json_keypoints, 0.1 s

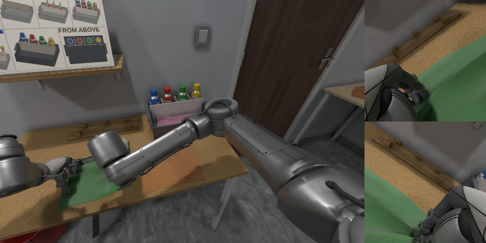R 542 120 59, 1 5 -100, 100 -2 1, 0, tips 18 44 133, 26 55 136, 6 59 133, -11 51 132. L 543 303 17, 1 -3 -100, -100 2 -1, 69, tips 12 -8 134, 25 -93 135, 6 -94 135, -12 -94 132. Base. Head -15 38. Camera 139 -20 546, 76 -21 -62, -26 -97 0
{"right": {"points": [540.7, 113.9, 178.5, 532.3, 120.0, 58.6, 552.3, 119.6, 58.8], "thumb": [17.6, 43.8, 132.9], "index": [25.9, 55.1, 136.0], "middle": [6.3, 59.4, 133.0], "ring": [-11.3, 51.0, 131.5]}, "left": {"points": [542.5, 306.9, 136.6, 498.6, 303.7, 16.4, 587.7, 301.8, 16.9], "thumb": [11.6, -8.1, 134.2], "index": [24.6, -93.4, 135.1], "middle": [6.4, -93.6, 135.2], "ring": [-11.5, -94.4, 131.6]}, "base": [0.0, 0.0, 0.000], "head": [-0.262, 0.663]}

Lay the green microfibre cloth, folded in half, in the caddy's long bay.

{"right": {"thumb": [21.5, 75.8, 115.9], "index": [18.9, 30.9, 124.3], "middle": [5.9, 54.3, 130.5], "ring": [-11.3, 51.4, 131.5]}, "left": {"points": [540.9, 306.2, 131.6, 497.1, 303.1, 11.5, 585.8, 301.2, 12.0], "thumb": [11.4, -7.9, 133.3], "index": [24.5, -93.3, 135.1], "middle": [6.4, -93.6, 135.4], "ring": [-11.5, -94.6, 131.6]}, "base": [0.0, -0.1, 0.000]}
